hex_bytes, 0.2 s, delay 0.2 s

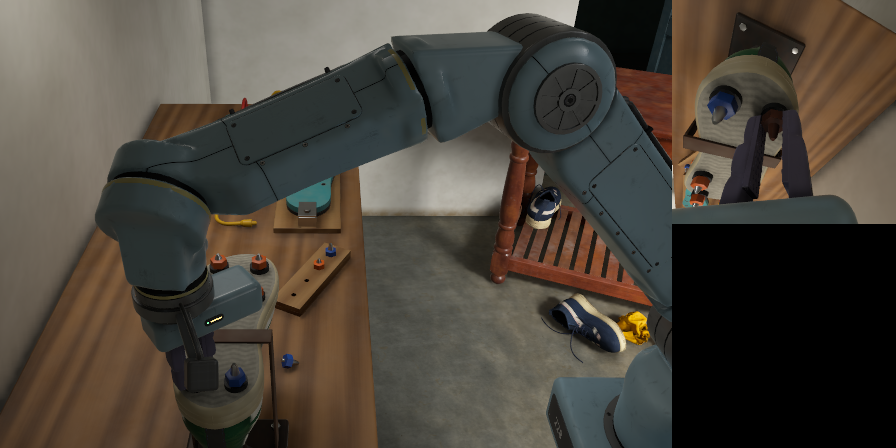R -139 476 460, 0 100 0, -81 0 -59, 15. Camera 681, 0 55 83, 100 -1 0

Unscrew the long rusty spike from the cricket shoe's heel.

82C7FC7FF7FD8062C4FFF
